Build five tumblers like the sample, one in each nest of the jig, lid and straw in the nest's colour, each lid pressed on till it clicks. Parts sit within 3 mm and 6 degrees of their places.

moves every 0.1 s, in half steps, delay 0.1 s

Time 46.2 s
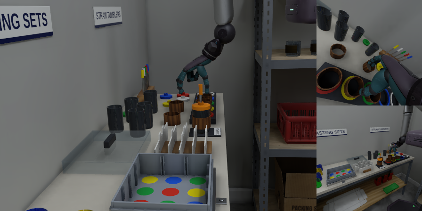C515 R525577583500600500405500530082t515498624i524596626m506595626r490539564l478539559e552438584

R413510381500506500500r500501501
R420520390500506500500
R431528407
R453534436500504500500
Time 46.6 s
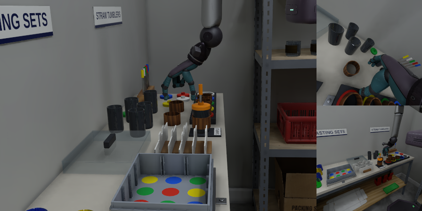C515 R511579564500600500406500533082t515498624i524596626m506595626r490540566l478539559e544440564

R474536464
R490526485
hold
hold
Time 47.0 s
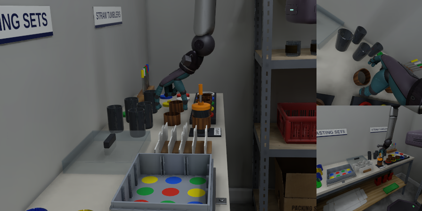C515 R505584555500600500406500535082t515498624i524596626m506595626r490540566l478539559e541445555

hold
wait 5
R500500500
R501500497
hold
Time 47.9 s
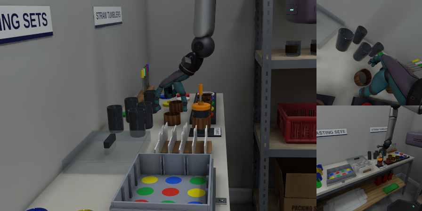C515 R504585555500600500406500535082t515498624i524596626m506595626r490540566l478539559e540446555

R502498499
hold
hold
R502508504t500505500i500496500m500495500
R503516505
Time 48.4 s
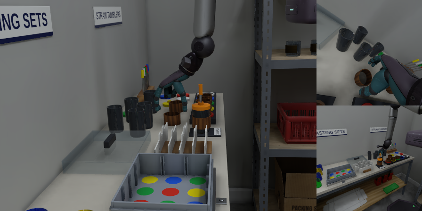C515 R504585555500600500406500535082t515498624i524596626m506595626r490540566l478539559e540446554

R503528505t500505500i500496500
R502532504t500505500i500496500m500495500
R502532504t500505500i500496500m500495500
R501528502t500505500i500496500m500495500
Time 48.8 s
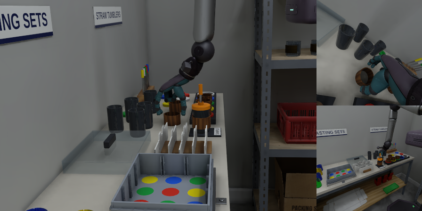C515 R504589555500600500406500535069t515505624i524590626m506588626r490540566l478539559e539450555

R501520502t500504500i500496500m501495500
R503514501t500504500i500496500m501495500
Rt500504500i500496500m500495500
Rt500504500i500495500m500495500
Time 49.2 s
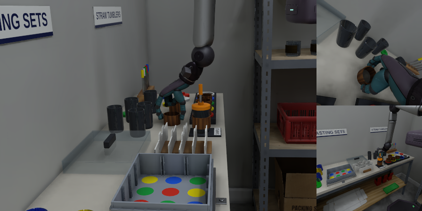C515 R504593555500600500406500535058t515510624i524585626m507582626r490540566l478539559e538454555

Rt499499500i500495500m500499500
Ri500495500
Ri500495500
Ri500495500
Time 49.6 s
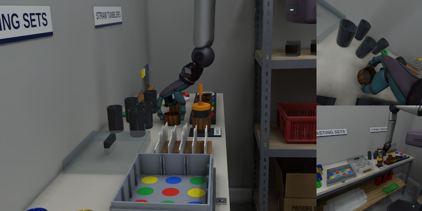C515 R504593555500600500406500535056t515509624i524579626m507581626r490540566l478539559e538454555

Rt500503500i500499500m500498500
Rt501510500i499498500m500495499r500500499l501501499
Rt501516499i499495499m500493498r500500497l501501497
Rt501516498i499493499
Rt501516498i499492498m500492498r500500497l501500497
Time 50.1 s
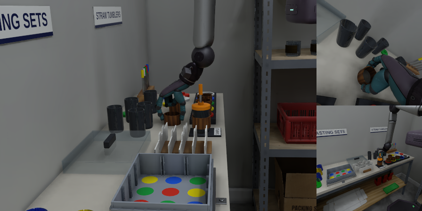C515 R504593555500600500406500535053t515511625i524578626m507579625r490541565l479540558e538454555

Ri499492499r500500497l500500498
R504486503l500500498
R505466504r500500497l500500498
R513440520500502500500
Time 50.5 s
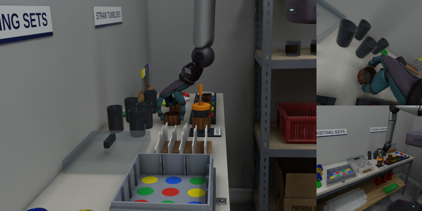C515 R504593555500600500406500535052t515512624i524578625m507579625r490540561l479540555e538454555

R527418547502502499500r500501497l500501498
R543414574504504498500
R558422598505504497500
R568440613505504497500r499501498l500501498
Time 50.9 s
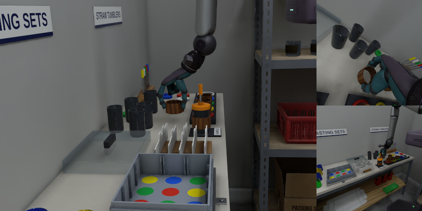C515 R507582561500600501407500536052t515512624i524578625m507579625r491541558l479541553e542443559

R573454622505504497500
R575468626507504496500
R575476626507506496500
R575484628507506496500
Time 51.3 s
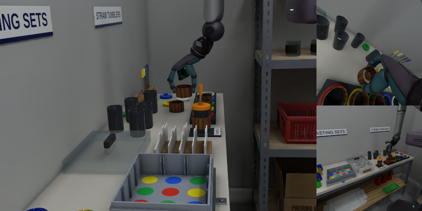C515 R518573580502600504407500538052t515512624i524578625m507579625r490542556l478542551e549434572

R577490627507506496500e553492594
R577500627508504498500e552504595
R576514625508504498500e552516595
R568532613505504497500e543536586
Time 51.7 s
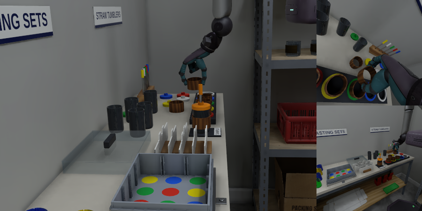C515 R530572601504600508409500541052t515512624i524578625m507579625r490542556l478542551e557432586

R554554591505504497500
R538562564
R523560535504502498500
R513542516
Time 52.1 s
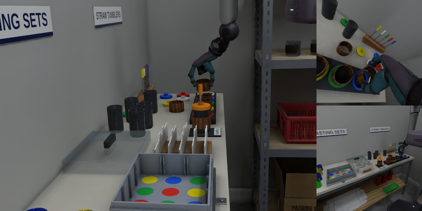C515 R539579617506599511409500542052t515512624i524578625m507579625r490542556l478542551e562439598

R506524503
hold
hold
hold
